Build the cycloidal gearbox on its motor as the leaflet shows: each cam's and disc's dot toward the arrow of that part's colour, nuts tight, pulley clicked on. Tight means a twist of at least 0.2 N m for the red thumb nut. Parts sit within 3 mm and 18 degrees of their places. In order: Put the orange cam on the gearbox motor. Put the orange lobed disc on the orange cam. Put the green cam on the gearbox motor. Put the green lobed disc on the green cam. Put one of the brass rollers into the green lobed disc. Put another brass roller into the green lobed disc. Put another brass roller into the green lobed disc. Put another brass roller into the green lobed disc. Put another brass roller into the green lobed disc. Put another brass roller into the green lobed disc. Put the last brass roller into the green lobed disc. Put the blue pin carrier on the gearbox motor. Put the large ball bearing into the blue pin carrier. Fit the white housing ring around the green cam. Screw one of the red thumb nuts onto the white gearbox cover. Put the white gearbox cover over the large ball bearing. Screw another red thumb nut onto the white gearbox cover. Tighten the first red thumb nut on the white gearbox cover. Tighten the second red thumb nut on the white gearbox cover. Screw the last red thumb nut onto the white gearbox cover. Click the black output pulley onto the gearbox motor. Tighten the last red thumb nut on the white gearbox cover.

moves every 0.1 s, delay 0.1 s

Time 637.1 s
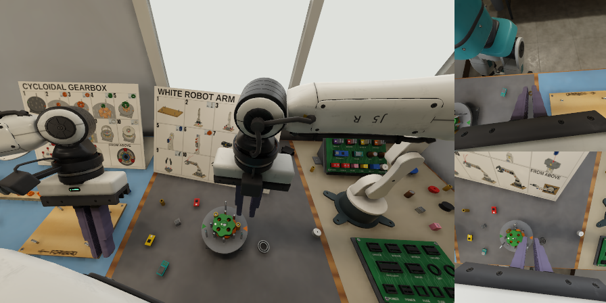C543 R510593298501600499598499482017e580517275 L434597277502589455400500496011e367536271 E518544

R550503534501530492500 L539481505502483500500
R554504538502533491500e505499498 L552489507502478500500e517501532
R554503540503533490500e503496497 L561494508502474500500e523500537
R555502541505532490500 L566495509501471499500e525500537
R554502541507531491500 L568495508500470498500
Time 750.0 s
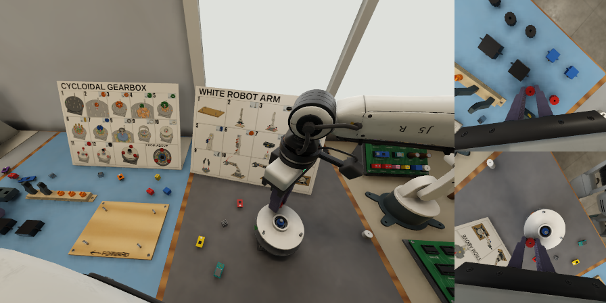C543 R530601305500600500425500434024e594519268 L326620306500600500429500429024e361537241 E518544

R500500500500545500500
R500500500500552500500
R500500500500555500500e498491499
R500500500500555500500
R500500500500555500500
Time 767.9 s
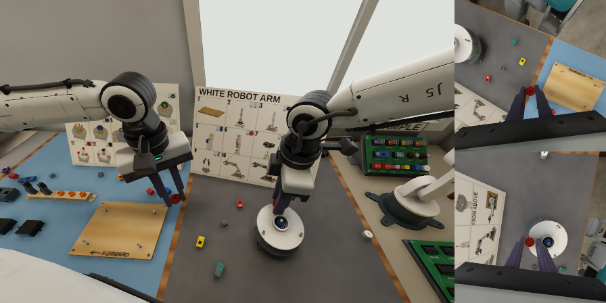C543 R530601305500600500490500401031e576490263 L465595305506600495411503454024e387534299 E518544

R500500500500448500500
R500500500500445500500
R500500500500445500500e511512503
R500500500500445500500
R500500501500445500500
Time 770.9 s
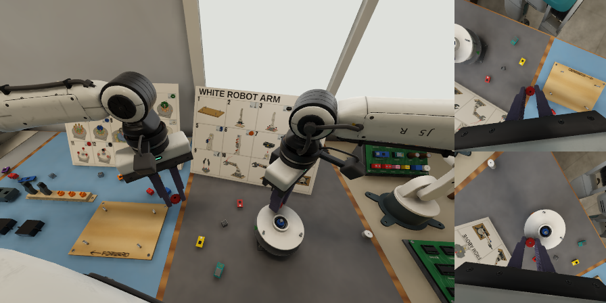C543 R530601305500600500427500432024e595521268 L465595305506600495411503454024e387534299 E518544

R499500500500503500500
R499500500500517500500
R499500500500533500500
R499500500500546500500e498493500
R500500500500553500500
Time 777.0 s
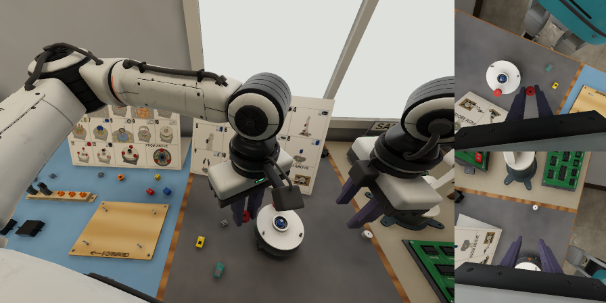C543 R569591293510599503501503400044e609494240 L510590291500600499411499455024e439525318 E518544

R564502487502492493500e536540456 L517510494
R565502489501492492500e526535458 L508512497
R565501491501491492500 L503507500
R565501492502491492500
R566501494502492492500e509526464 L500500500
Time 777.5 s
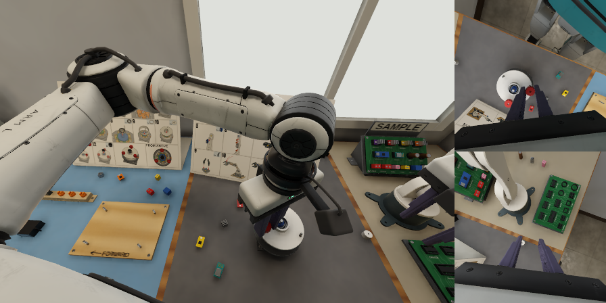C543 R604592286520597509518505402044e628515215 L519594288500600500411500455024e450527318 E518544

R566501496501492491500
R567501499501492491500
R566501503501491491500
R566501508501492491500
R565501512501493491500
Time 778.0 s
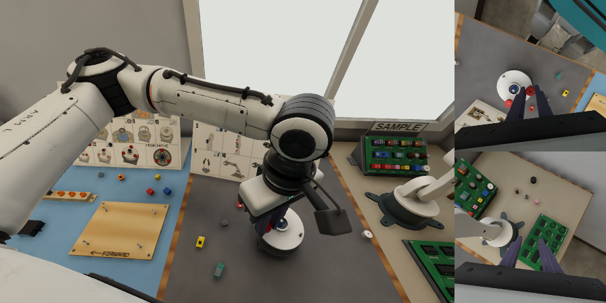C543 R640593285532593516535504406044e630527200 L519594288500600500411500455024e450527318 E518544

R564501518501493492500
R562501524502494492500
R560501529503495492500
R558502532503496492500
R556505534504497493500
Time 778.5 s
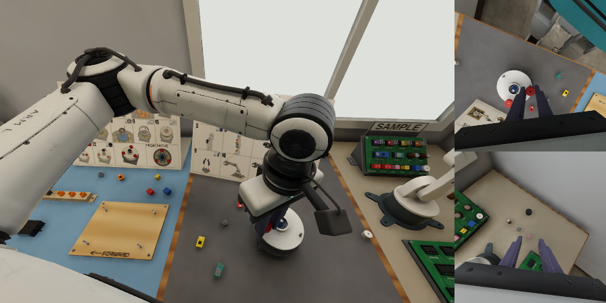C543 R675595294542588522546500411044e630527207 L519594288500600500411500455024e450527318 E518544

R552509535504497493500
R543514532504498494500
R533517526504499495500
R520517517
R508515510
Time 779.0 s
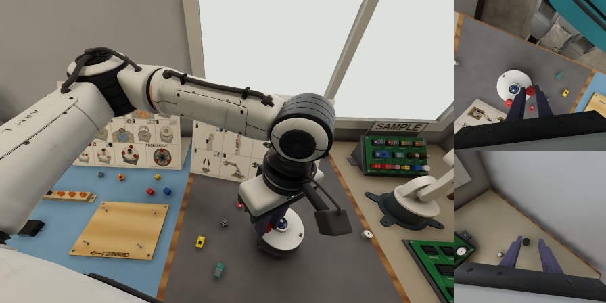C543 R701601310549582528549500413044e627531229 L519594288500600500411500455024e450527318 E518544

R502508506
hold
R500500502500500499500
R500501501
hold
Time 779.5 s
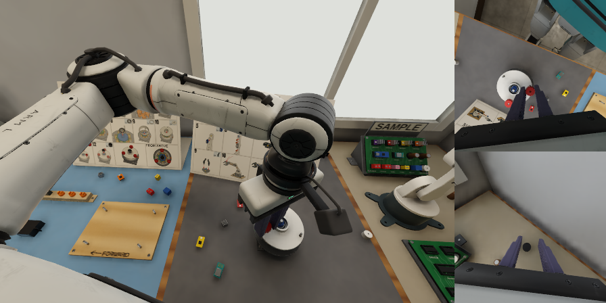C543 R703605312551581529550500413044e625534233 L519594288500600500411500455024e450527318 E518544

hold
hold
L500505500
L500510499
L500511499
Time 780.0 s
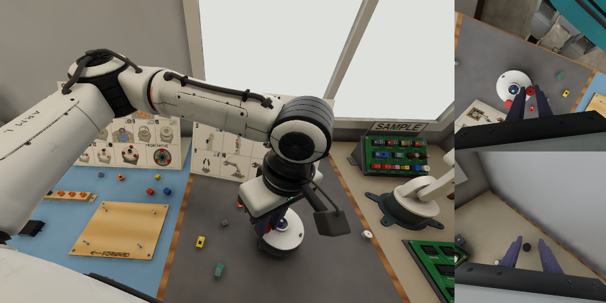C543 R703605312551581529550500413044e625535233 L519596288500600500411500455024e450527318 E518544

L500510500
L500510500
L500509500
L500506500
hold
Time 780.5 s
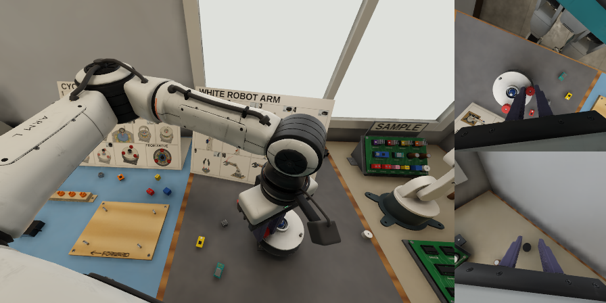C543 R703605312551581529550500413044e625535233 L519601287500600500411500455024e450530318 E518544

hold
hold
L500501500500517500500
L500501500500535500500
L500501500500547500500
L500501500500554500500
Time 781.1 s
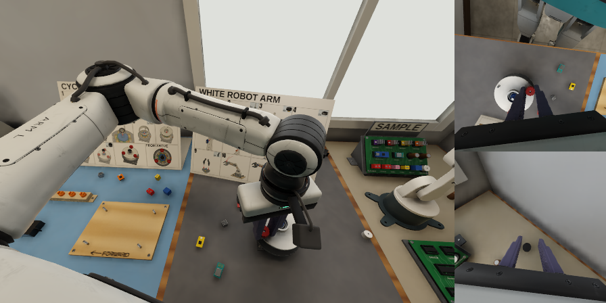C543 R703605312551581529550500413044e625535233 L519601287500600500401500488024e450531318 E518544

L500501500500557500500e500500500
L500501500500558500500
L500502500500558500500
L500502500500557500500
L500502500500557500500
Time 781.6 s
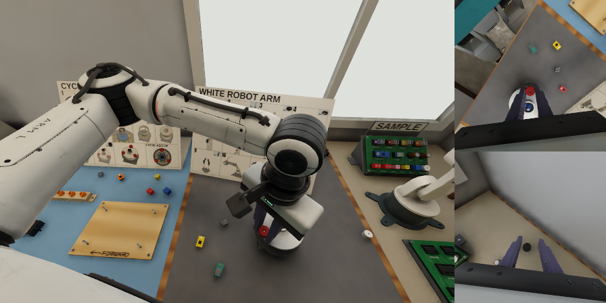C543 R703605312551581529550500413044e625534233 L519600288500600500442500582024e450532318 E518544

R500500500 L500502500500558500500e500500500
L500502500500558500500
L500502499500558500500
L500502499500558500500
L500502499499558500500
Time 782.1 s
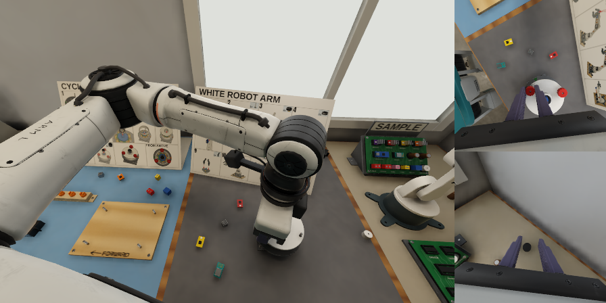C543 R703605312551581529550500413044e625534233 L519601288500600500546500589024e450533318 E518544

L500502499499558500500e500501500
L500502499500558500500
L500502499500558500500
L500502499500558500500
L500502499500557500500
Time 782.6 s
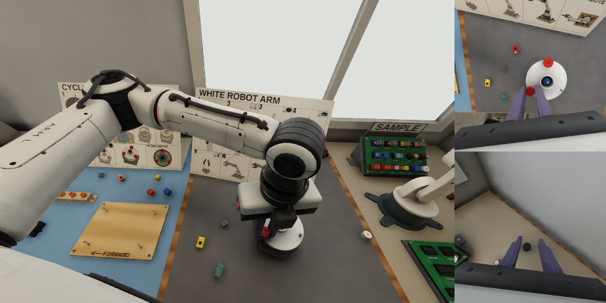C543 R703606312551581529550500413044e625535233 L519602288500600500600500500024e450535318 E518544

L500502499500557500500
Re499500500 L500502499500558500500e501499500
L500502499500558501500
L500502499500558501500
L500502499499556500500
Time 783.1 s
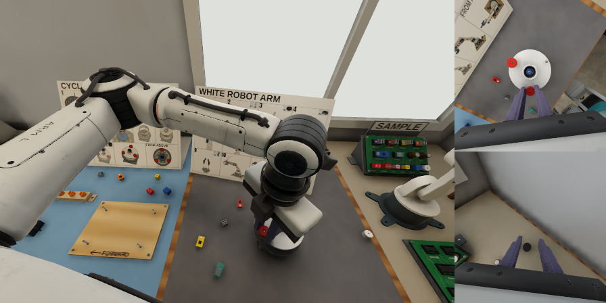C543 R703605312551581529550500413044e625534233 L519600288500600501546501411024e450534318 E518544

L500502499499550500500
L500502499499541500500
L500502499500524500500e500498500
hold
L500502499499502500500
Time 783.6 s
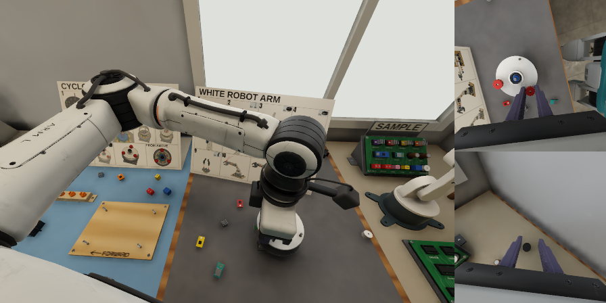C543 R703605312551581529550500413044e625534233 L519601288500600500477501403024e450535318 E518544

hold
hold
L500502499500500500510
L500502499500500500507
hold
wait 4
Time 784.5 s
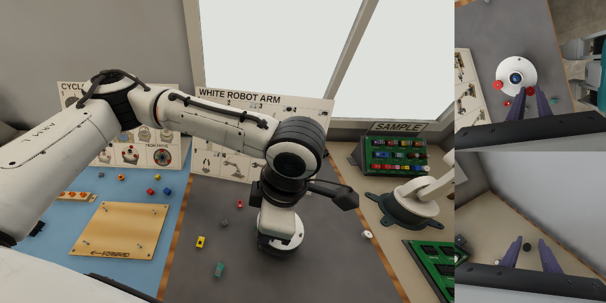C543 R703605312551581529550500413044e625534233 L519601288500600501476501403024e450534318 E518544

hold
L500501500
hold
L500499500500497500500
L500500500500483500500
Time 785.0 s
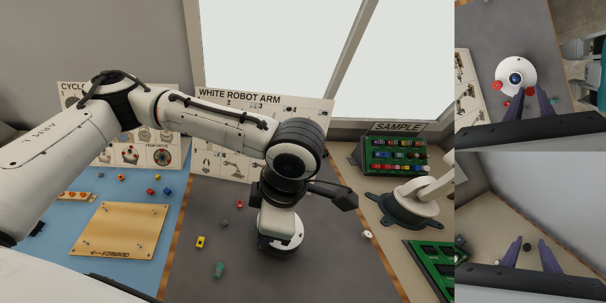C543 R703605312551581529550500413044e625534233 L519601287500600500477500403031e450535318 E518544

L500500500500467500500
L500500500500454500500
L500500500500447500500
L500500500500445500500e500498500
L500500500500444500500
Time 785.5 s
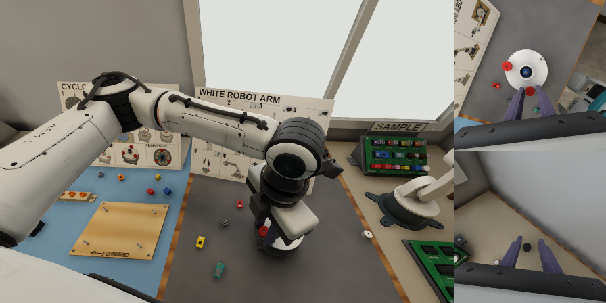C543 R703605312551581529550500413044e625534233 L519601287500600500550500414031e450535318 E518544

L500500500500444500500
L500500500500444500500e500498500
L500500500500444500500
L500500500500444500500
Re500501500 L500500500500444500500e500497500
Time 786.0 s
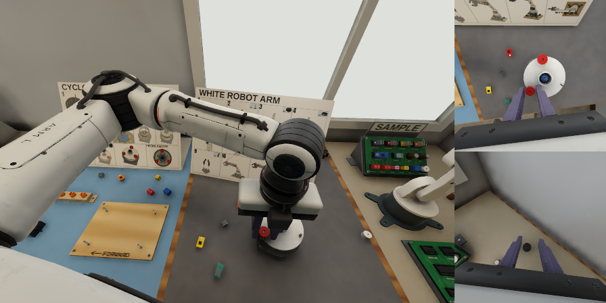C543 R703606312551581529550500413044e625534234 L519602287500600500600500503031e450535318 E518544

L500500500500444500500
L500500500500444500500
L500500500500444500500
L500500500500444500500e500498500
L500500500500444500500
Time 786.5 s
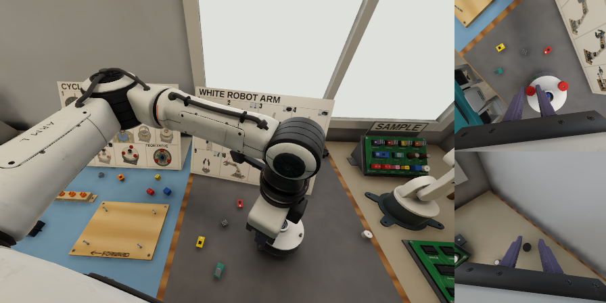C543 R703605312551581529550500413044e625534233 L519601287500600500545500589031e450534318 E518544

L500500500500443500500
L500500500499443500500e502497499
L500500500499444500500
L500499500500444500500
L500499500500444500500
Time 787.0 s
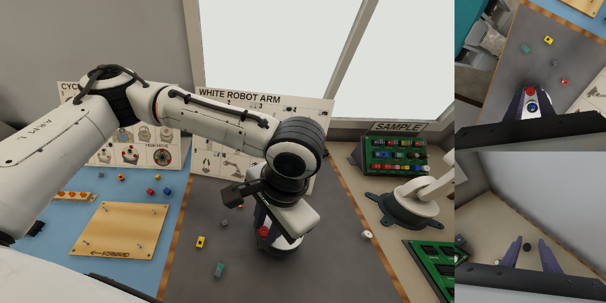C543 R703605312551581529550500413044e625534233 L519601287500600500443500582031e450532318 E518544

L500500500500444500500e500497500
L500500500500444500500
L500500500500444500500
L500500500500444500500e499496500
L500500500500445500500
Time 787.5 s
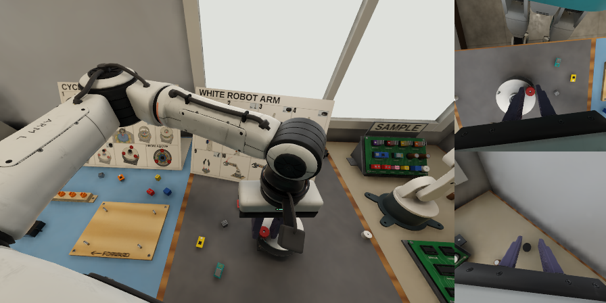C543 R703606312551581529550500413044e625534234 L519601287500600500401500489031e450532318 E518544

L500500500500451500500
L500500500500460500469
L500500500500477500500
hold
hold
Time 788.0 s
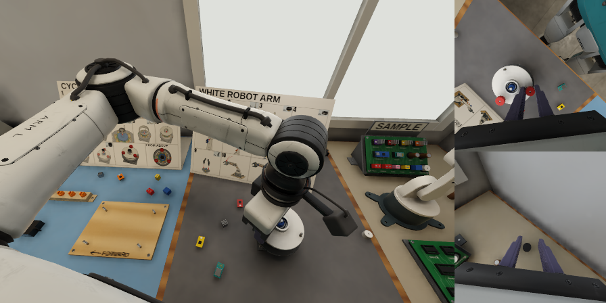C543 R703605312551581529550500413044e625534233 L519601287500600500431500428024e451530318 E518544

L500500500500503500500
L500500500500517500500
L500500500500533500500
L500500500499545500500e500501500
L500500500499552500500
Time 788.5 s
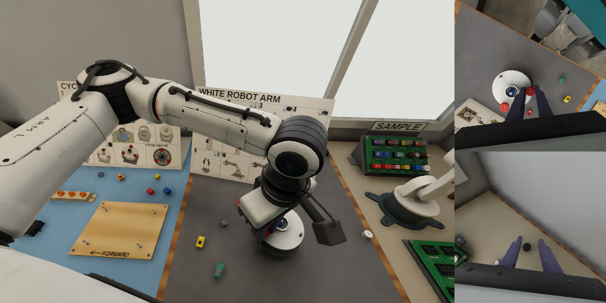C543 R703605312551581529550500413044e625534233 L519601287500600500410500456024e451531318 E518544

L500500500500555500500
L500500500500556500500
L500500500500557500500e500501500
L500500500500557500500
L500500500500556500500
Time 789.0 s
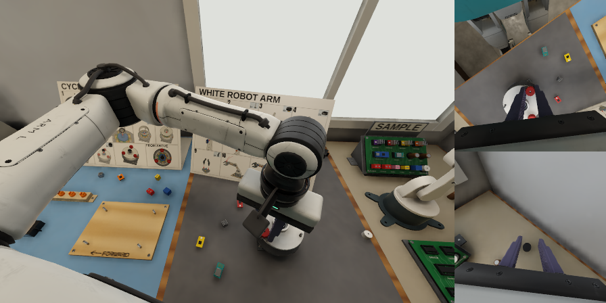C543 R703605312551581529550500413044e625534233 L519601287500600500418500557024e450532318 E518544

L501500500500556500500
L501500500500556500500e500498500
L501500500500556500500
L501500500500556500500
L501500500500556500500
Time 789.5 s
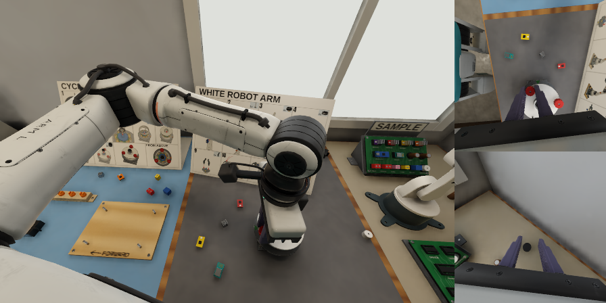C543 R703605312551581529550500413044e625534233 L519601288500600500510500599024e450532318 E518544

L501500499500556500500
L501500499500556500500
L501500499499557500500e500499500
L501500499499557500500
L500500499500556500500
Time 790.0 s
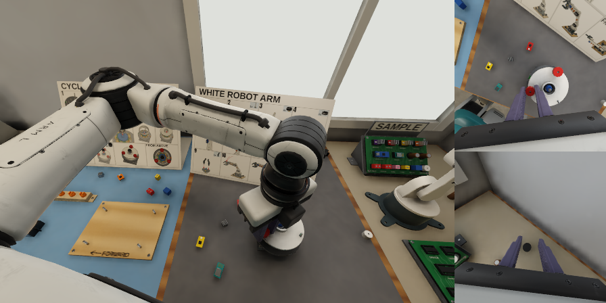C543 R703605312551581529550500413044e625534233 L519601288500600500592500538024e450534318 E518544

L500500499500556500500
L500500499499556500500
L500499499499556500500e500500500
L500499499500556500500
L500499499500557500500
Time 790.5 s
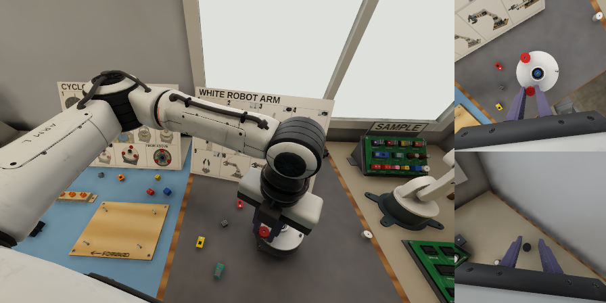C543 R703606312551581529550500413044e625534233 L519602287500600500578500438024e450535318 E518544

L500499499500557500500
L500499499500555500500
L500499499500549500500
Re500500501 L500499499500540500500e500497500
L500499500500523500500
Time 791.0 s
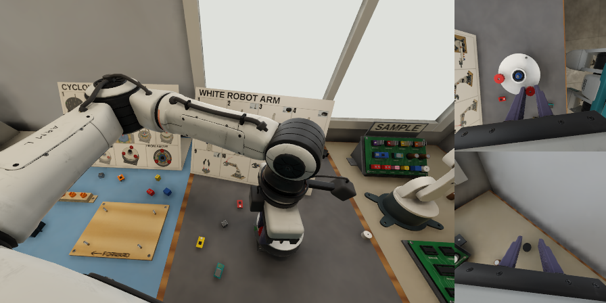C543 R703606312551581529550500413044e625534234 L519602287500600500490500401024e450536318 E518544

hold
L500499500500501500500
hold
L500499500500500500510
L500499500500500500507
hold
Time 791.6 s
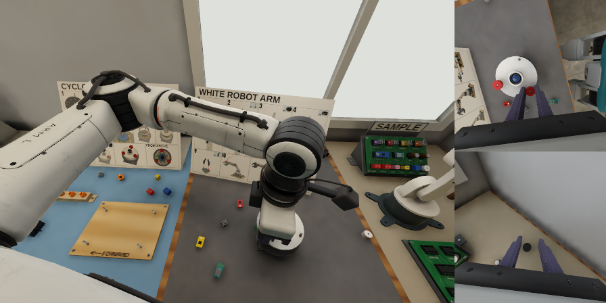C543 R703605312551581529550500413044e625533234 L519601287500600500476500403024e450535318 E518544

hold
L500500500500497501500
L500501500500483500500
L500501500500467500500
L499500500500455500500
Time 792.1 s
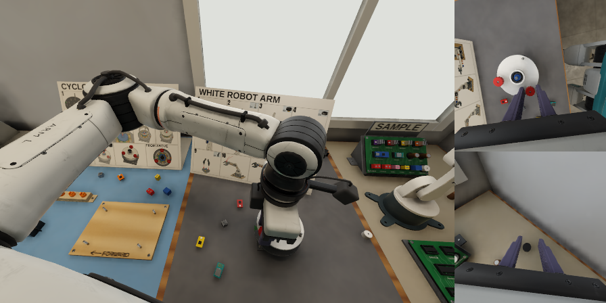C543 R703605312551581529550500413044e625534234 L519601287500600500494500400031e450535318 E518544

L500500500500448500500
L500500500500445500500e500498500
L500500500500444500500
L500500500500443500500
Re500501500 L500500500500443500500e500497500
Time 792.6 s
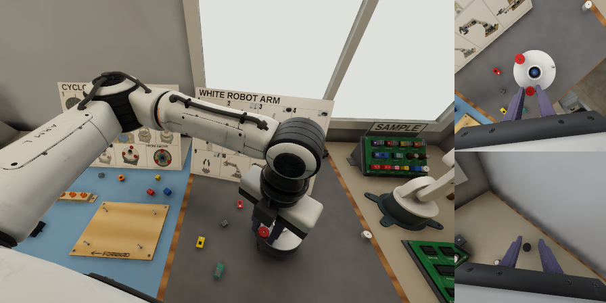C543 R703606312551581529550500413044e625534234 L519602287500600500582500442031e450535318 E518544

L500500500500444500500
L500500500500444500500
L500499500500444500500
L500500500500444500500e500497500
L500500500500444500500
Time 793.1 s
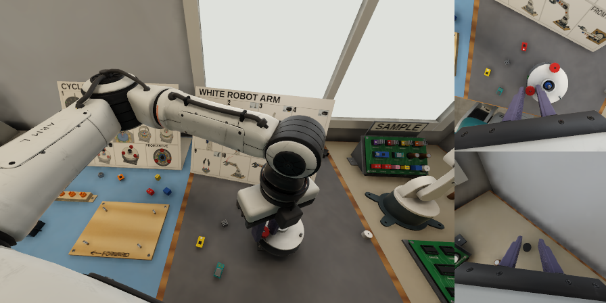C543 R703605312551581529550500413044e625533234 L519601287500600500590500545031e450534318 E518544

L500500500500444501500
L500500500500444501500
L500500500500444500500e499495500
L500500500500444500500
L500500500500444500500
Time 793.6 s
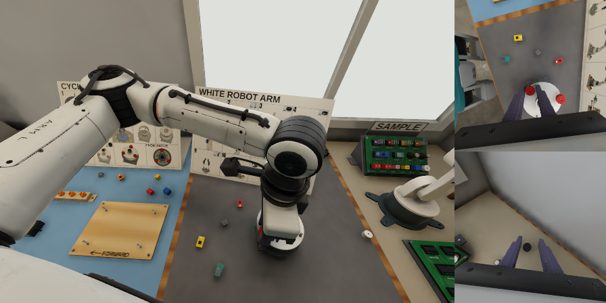C543 R703605312551581529550500413044e625533234 L519601288500600500504500600031e450532318 E518544

L500500500500444500500
L500500500500444500500
L500500500500444500500
L500500500500444500500e500496500
L500500500500444500500
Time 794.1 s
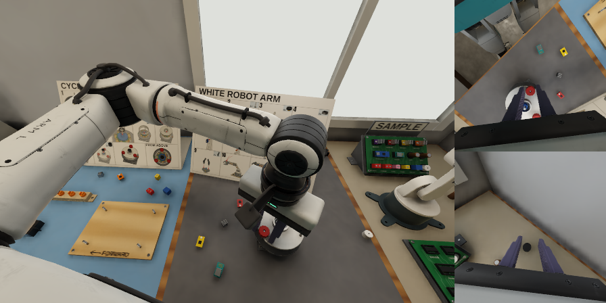C543 R703605312551581529550500413044e625533234 L519601287500600500414500551031e450532318 E518544

L500500500500444500500
L500500499500444500500
L500500500500445500500e499496500
L500500500500451499500
L500500500500460500469
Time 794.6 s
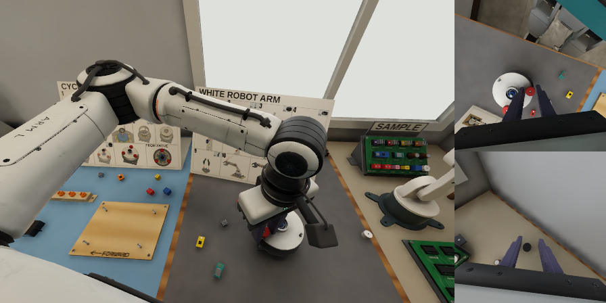C543 R703605312551581529550500413044e625533234 L519601288500600500413500451031e451531318 E518544

L500500500500477500500
L500500500500492500500
hold
hold
hold
L500500500500503500500
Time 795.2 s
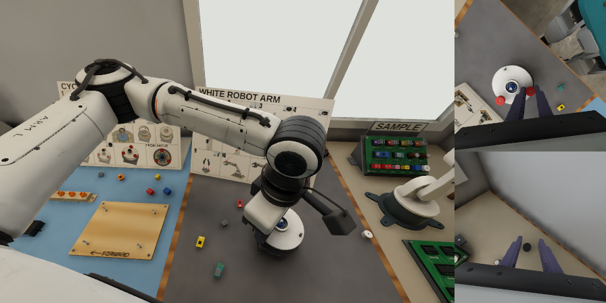C543 R703605312551581529550500413044e625533234 L519601287500600500431500427024e450530318 E518544

L500500500500517500500
L500500500500533500500
L500500500500545500500
L500500500500552500500e500500500
L500500500500556500500
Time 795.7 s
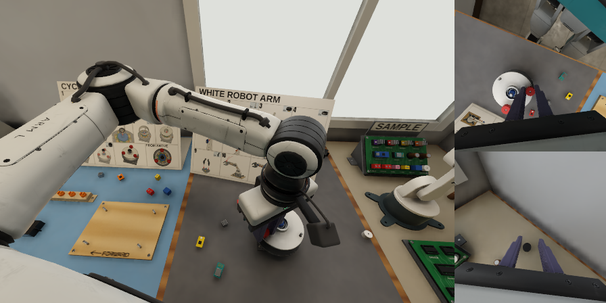C543 R703605312551581529550500413044e625533234 L519601287500600500407500464024e450531318 E518544

L500500500500556500500
L500500500500556500500
L500500500500556500500
L501500500500556500500e500498500
L501500500500556500500
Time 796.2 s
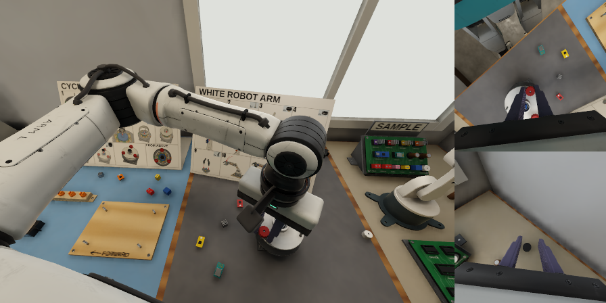C543 R703605312551581529550500413044e625533234 L519601287500600500424500565024e450533318 E518544

L501500500500557500500
L501500500500557500500
L501500500500556500500
L501500499499556500500
L501500499499556500500e500498500
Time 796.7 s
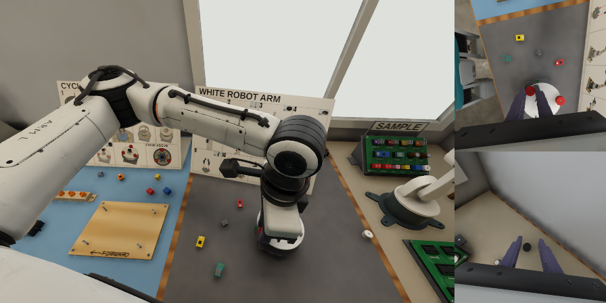C543 R703605312551581529550500413044e625533234 L519601288500600500521500598024e450533318 E518544

L501500499500556500500
L501500499500556500500
L501499499499556500500
L501499499499557500500
L500499499500557500500
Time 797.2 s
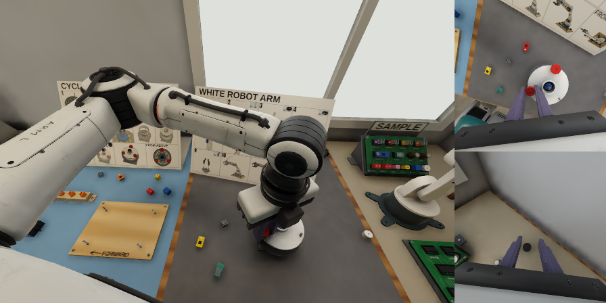C543 R703605312551581529550500413044e625533234 L519601288500600500596500529024e450534318 E518544

L500499499500556500500e500499500
L500499499499556500500
L500499499499556500500
L500499499500556500500
L500499499500556500500e500499500
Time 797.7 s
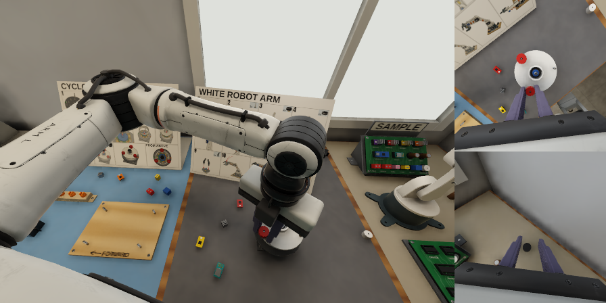C543 R703605312551581529550500413044e625533234 L519601288500600500571500429024e450535318 E518544

L500499499500555500500
L500499499500550500500
L500499499500540500500
L500499499500523500500
hold
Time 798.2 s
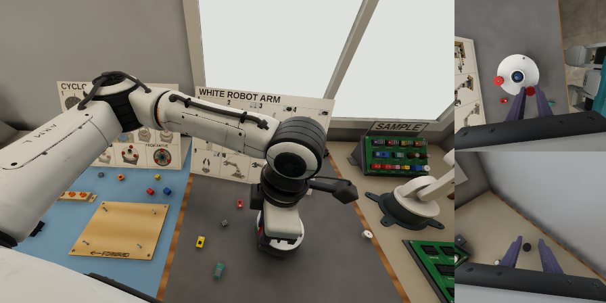C543 R703605312551581529550500413044e625533234 L519601287500600500484500401024e450535318 E518544

hold
hold
L500499500500500500510
L500499500499500500507
hold
L500499500500500500500
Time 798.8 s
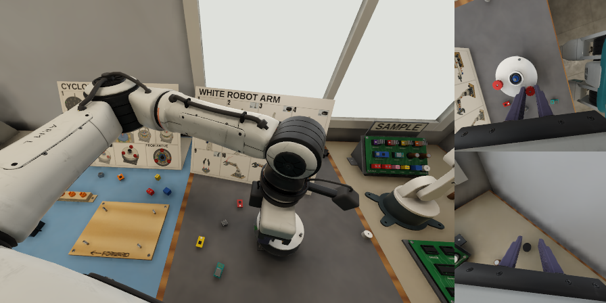C543 R703605312551581529550500413044e625533234 L519601287500600500477500403024e450536318 E518544

hold
hold
L500501500500491500500
L500501500500475500500e500498500
L499500500500460500500
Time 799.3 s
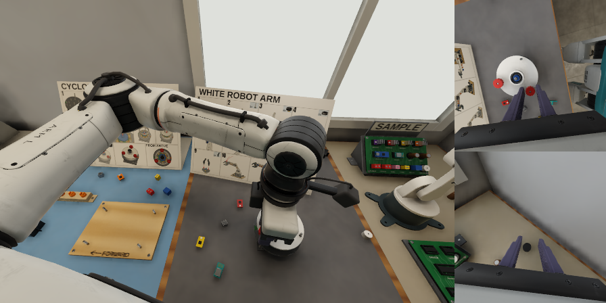C543 R703605312551581529550500413044e625533234 L519601287500600500487500401031e450536318 E518544

L500499500500450500500
L500500500500446500500e500499500
L500500500500444500500
L500500500500444500500
L500500500500444500500e500498500
